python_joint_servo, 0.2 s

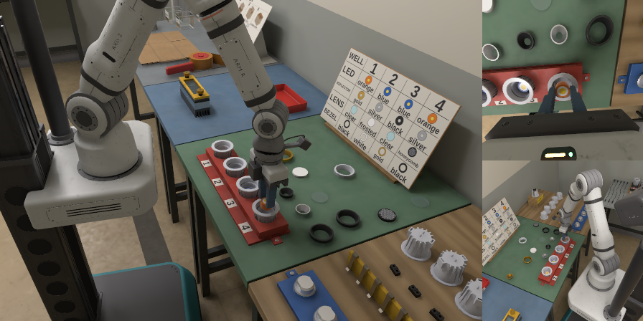R joints 27 27 126 0 27 -38, 433 -190 87, 0 0 -100, 19 -98 0, 28. Torso joints 490. Base. Camera 208 -900 727, 18 80 -58, 98 -22 1
arm.servo_j([0.472, 0.466, 2.196, 0.005, 0.476, -0.668])
arm.gripper.move(0.028)
torso.move(0.490)
base.move(0.000, 0.000, 0.000)

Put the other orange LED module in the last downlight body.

arm.servo_j([0.473, 0.494, 2.199, 0.001, 0.444, -0.665])
arm.gripper.move(0.024)
